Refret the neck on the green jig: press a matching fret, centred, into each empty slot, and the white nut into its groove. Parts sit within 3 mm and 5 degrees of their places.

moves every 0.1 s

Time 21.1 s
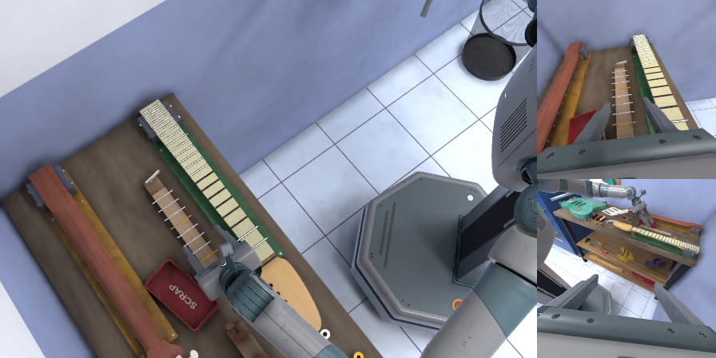C568 R571763460470567432412509548128e640780538 L463812336455566560580499561073e563768246

L489512496
L496507498
L499502499
hold
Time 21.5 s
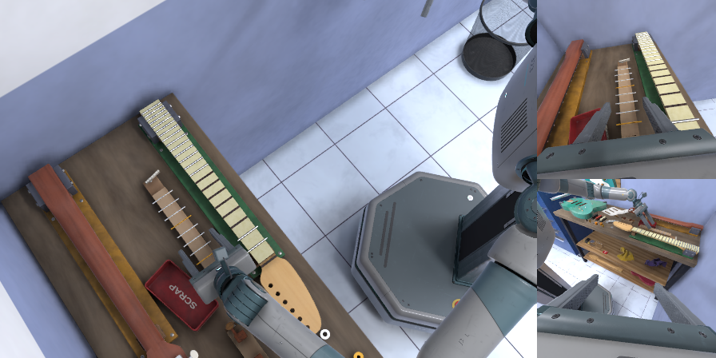C568 R571763460470567432412509548128e640780538 L460816335454565560579500561073e562770247

hold
hold
L501506500
L501513500e500503502
L502516500
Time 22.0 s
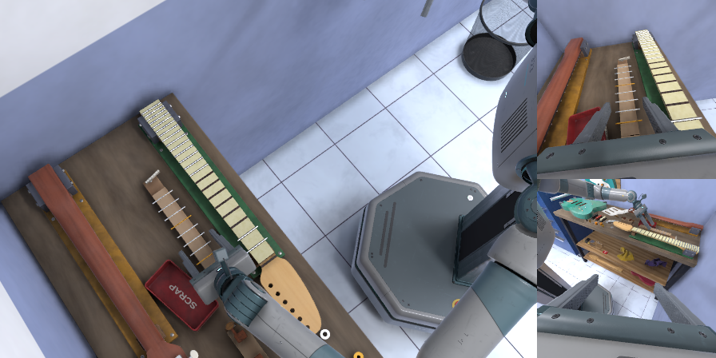C568 R571763460470567432412509548128e640780538 L460819335454565560579500561073e562770248

L501511500
hold
L501501500500500500460
L501500500500500500460
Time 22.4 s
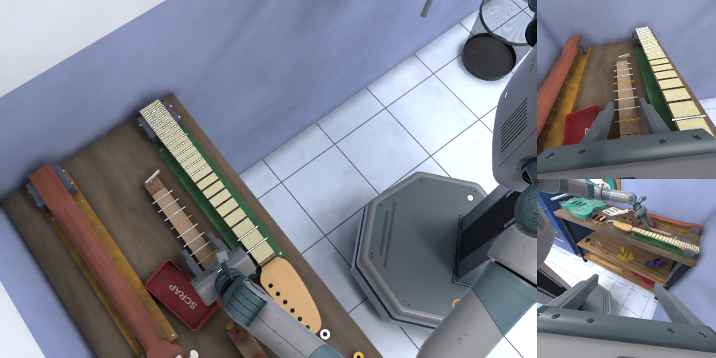C568 R571763460470567432412509548128e640780538 L460821335454565560579500561057e562771248

L501500500500500500460
L501500500500500500490
L501500500500500500490
L501500500500500500490
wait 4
L502493500
L505485502
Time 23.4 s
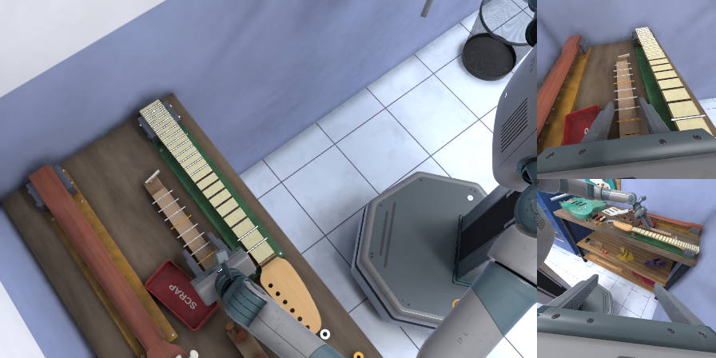C568 R571763460470567432412509548128e640780537 L460820335454565560579500561057e562771248

L512473507
L522468513
L535472521
L545482528
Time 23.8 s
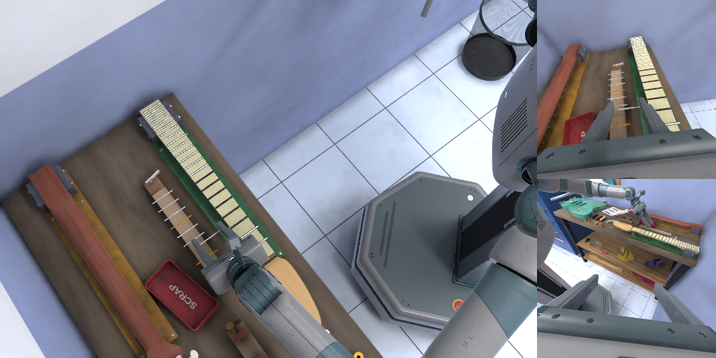C568 R571763460470567432412509547128e640780538 L468811340454565560579500561057e563767245

L546494529500500500500
L540501525
L529505518
L519506511
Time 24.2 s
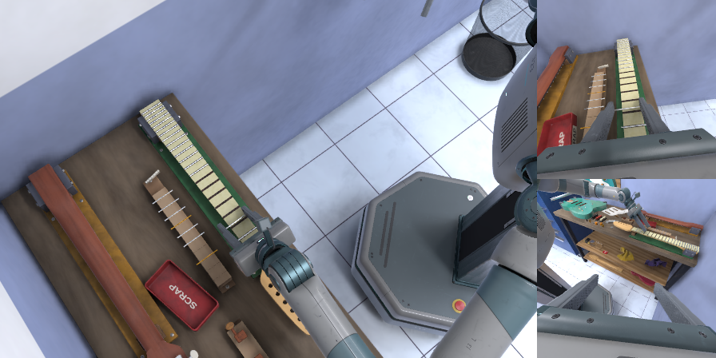C568 R571763460470567432412509548128e640780538 L481811349453566559579500561057e566768243

L510504506
hold
hold
hold
L501504500
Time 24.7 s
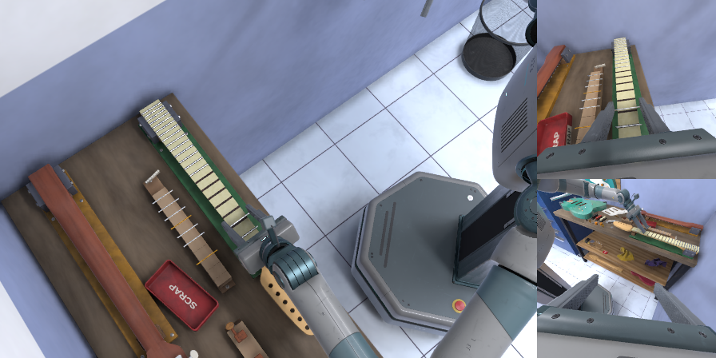C568 R571763460470567432412509548128e640780538 L482812350454566560579500561057e567768243

L500510500
L500516500
L500518499
L501515499
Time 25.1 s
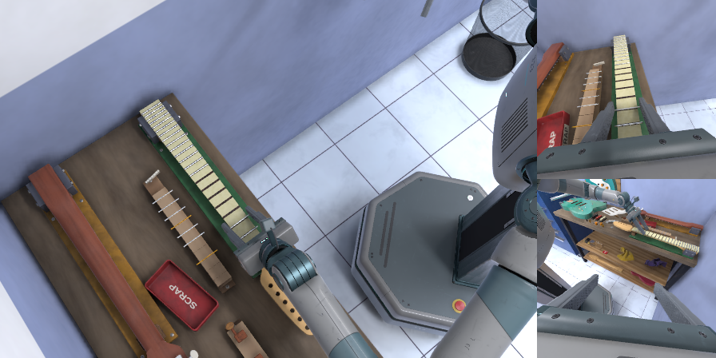C568 R571763460470567432412509547128e640780537 L482815350454565560579500561057e567770243

L501515499
L501507500
L501500500
L501499500
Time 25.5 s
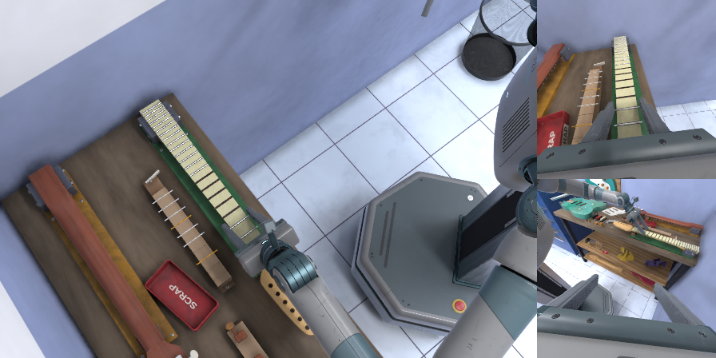C568 R571763460470567432412509548128e640780537 L482816350453565560579500561057e568770243

hold
hold
hold
hold
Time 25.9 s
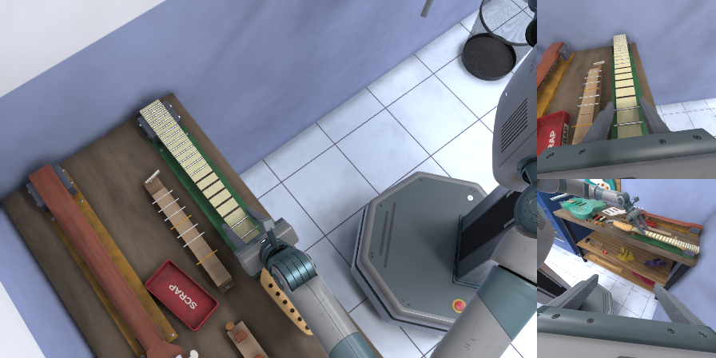C568 R571763460470567432412509548128e640780538 L482816350454566560579500561057e567770243

hold
L501498500500500500517
hold
L501499500
hold
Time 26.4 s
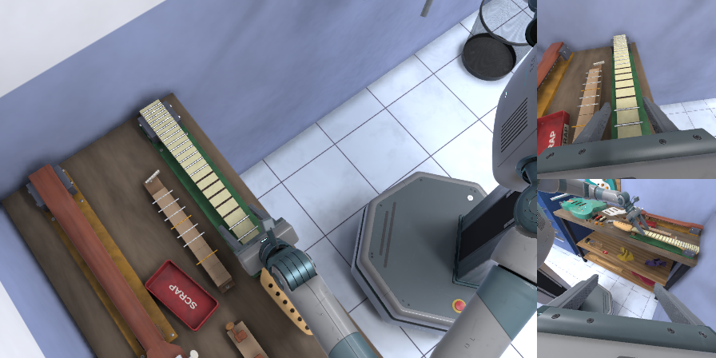C568 R571763460470567432412509548128e640780538 L482816350454566560579500561074e567770243

L500496499
L498488499
L490481496
L478478492500500501500
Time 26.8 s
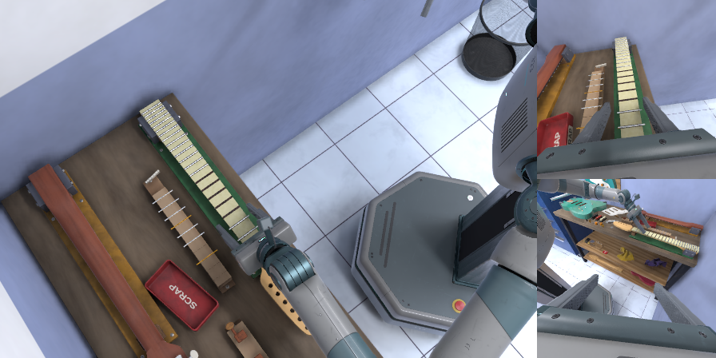C568 R571763460470567432412509548128e640780538 L481813349454566560579500561074e566769243

L464483487
L452492483e481496513
L449503482
L454512484
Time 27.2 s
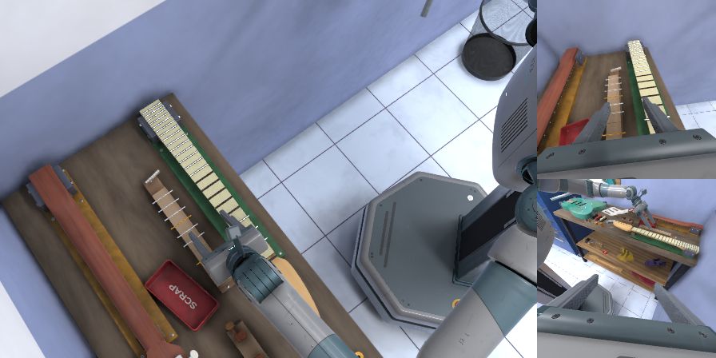C568 R571763460470567432413509548128e640780538 L464810343454565560579500561074e561767247

L466516488501500501500
L478517492
L489512495
L496506498
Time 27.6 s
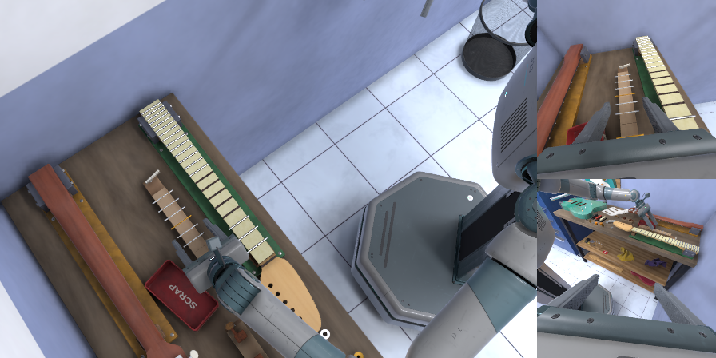C568 R571763460470567432412509548128e640780538 L456815341454564561579500561074e558770251

hold
hold
hold
L501507499
L501514499
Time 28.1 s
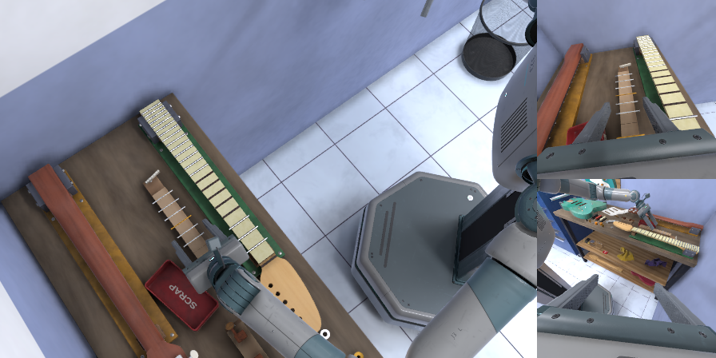C568 R571763460470567432412509548128e640780538 L456816340453564561579500561074e558771251

L501516500
L501511500
hold
L502501500500500500460
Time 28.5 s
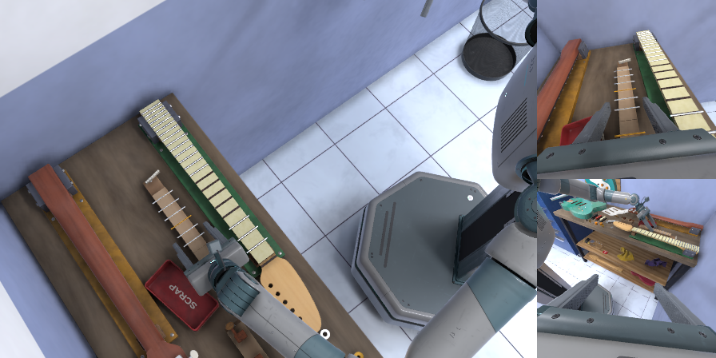C568 R571763460470567432412509548128e640780538 L455821340453564561579500561074e558773252

L501500500500500500460
L501500500500500500460
L501500500500500500490
L501500500500500500490
L501500500500500500490
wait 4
L502493500
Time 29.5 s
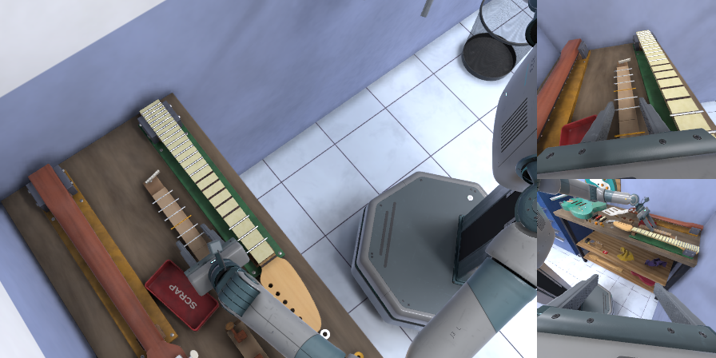C568 R571763460470567432412509548128e640780538 L456821340453564561579500561057e558773252

L504484502
L511473507
L521468514
L534472523
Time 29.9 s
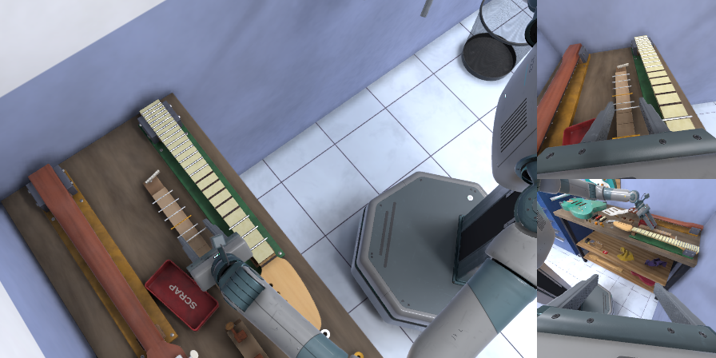C568 R571763460470567432412509548128e640780538 L458816342453564560579500561057e558770250

L543482530
L544494530
L539502526
L528505519
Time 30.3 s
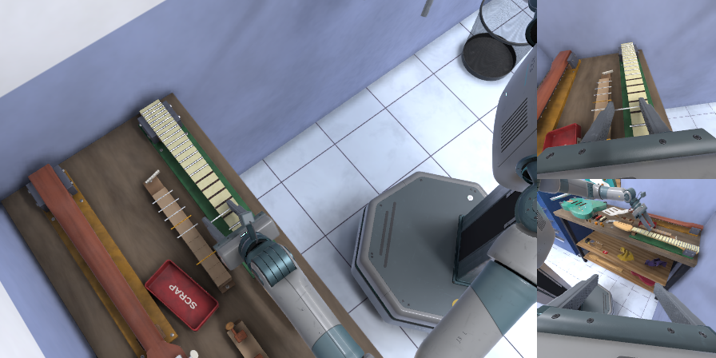C568 R571763460470567432412509547128e640780538 L473810353453564560579501561057e561770248

L519506513
hold
L505502502
hold
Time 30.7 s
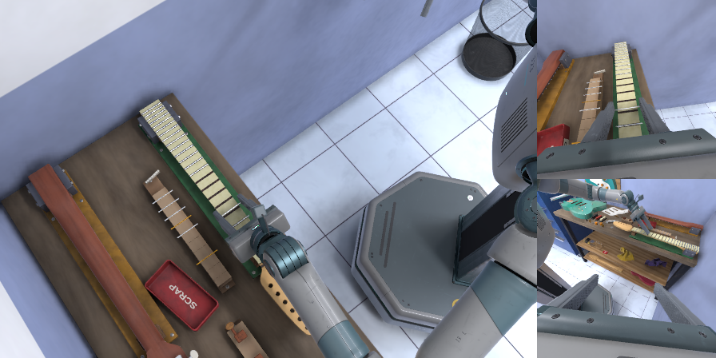C568 R571763460470567432412509548128e640780538 L477812356453564561579500561057e562772248

hold
hold
L500504500
L500510500
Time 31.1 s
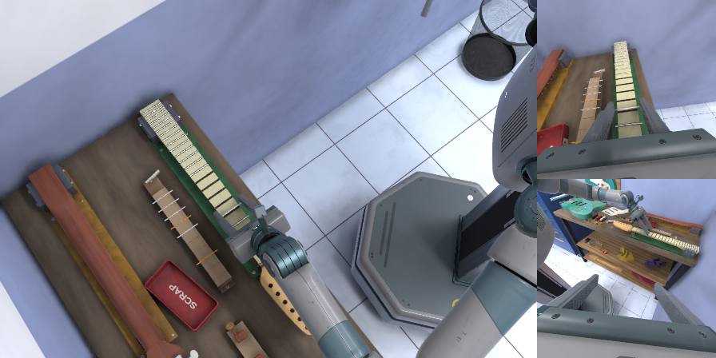C568 R571763460470567432412509548128e640780538 L477813356453564561579500561057e562772248

L501516500
L501518499
L501515499
L501514499
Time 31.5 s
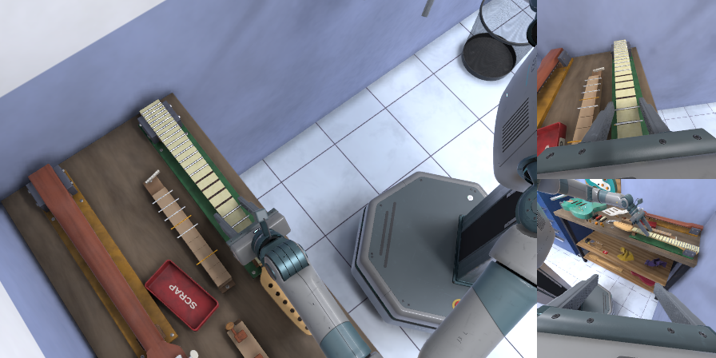C568 R572763460470567432412509547128e640780537 L477816356452563561579501561057e563774249

L501507500
L501500500
L501499500
hold
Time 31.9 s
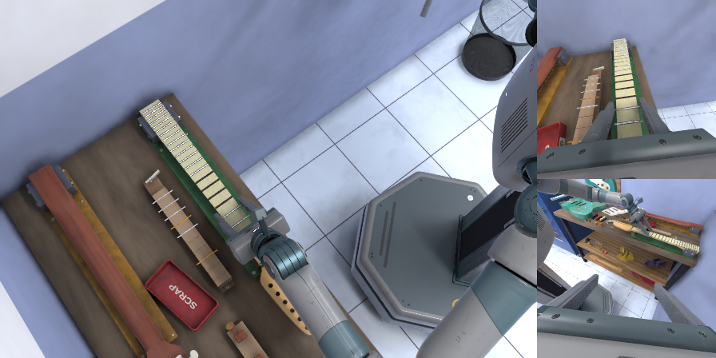C568 R571763460470567432412509548128e640780537 L477816356453565560579501561057e563774249

L501498500
hold
hold
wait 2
L501498500500500500517
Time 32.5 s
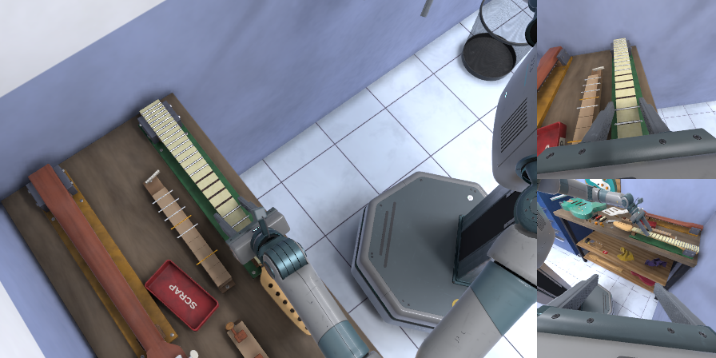C568 R571763460470567432412509548128e640780538 L477816356453565560579501561057e562774249

hold
hold
L501500500
L501499499e498497500
L499493499
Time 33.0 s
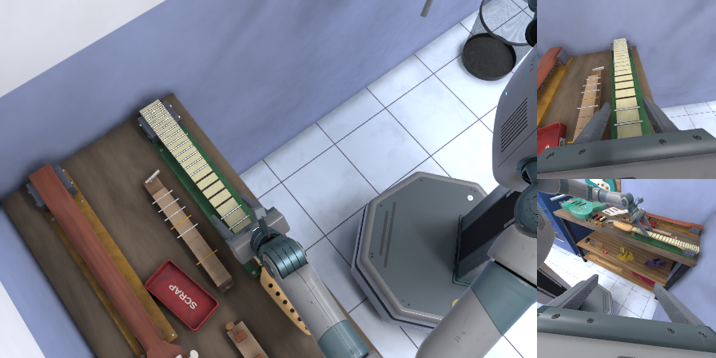C568 R571763460470567432412509548128e640780538 L477816356453565560579500561074e562774249

L495485497
L484479493
L472479488501500500500
L459487483
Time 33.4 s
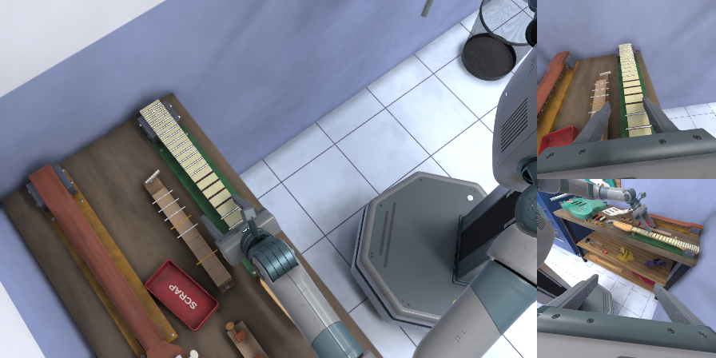C568 R571763460470567432412509548128e640780538 L471809353453564561579500561074e560770249

L452497481
L453508481
L460515484
L473517488500499501500
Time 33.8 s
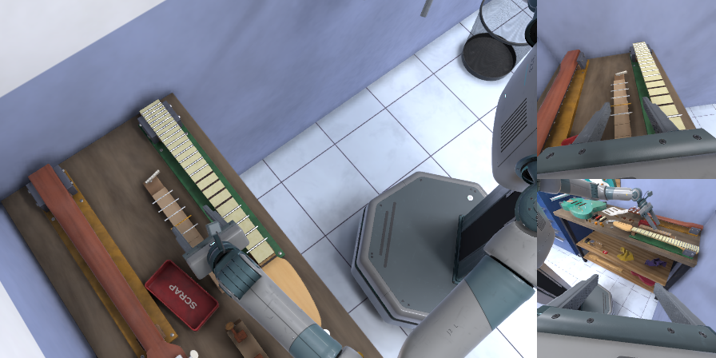C568 R571763460470567432412509548128e640780538 L455812347454564561580499561074e555771254

L484515493
L493509496
hold
hold
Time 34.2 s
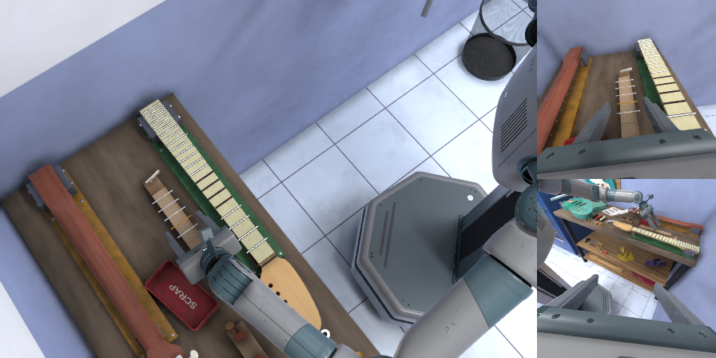C568 R571763460470567432412509548128e640780538 L452816346453564561579500561074e554772256

hold
L501507500
L501514500
L502516500
L501511500
